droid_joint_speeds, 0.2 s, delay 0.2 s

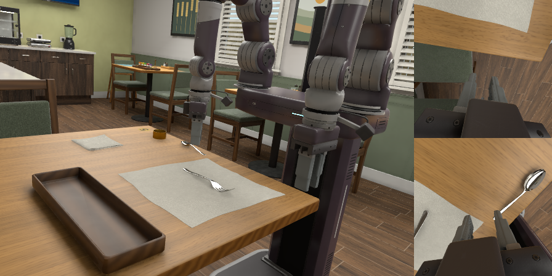R joints 0 16 36 125 12 3 33, 296 -188 59, -1 1 -100, -71 -71 0, 40. L joints 10 16 32 115 1 17 -101, 350 241 89, -1 -1 -100, -100 0 1, 26. Torso joints 657. Base. Camera 940 559 332, -66 -71 -26, -75 65 10

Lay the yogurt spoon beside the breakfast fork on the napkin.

[0.55, -0.27, 0.53, -0.21, 0.48, -0.05, 0.44, 0.57, 0.00, 0.01, 0.00, -0.01, 0.00, 0.01, 0.00, 0.73, 0.000, 0.000, 0.000, 0.00]
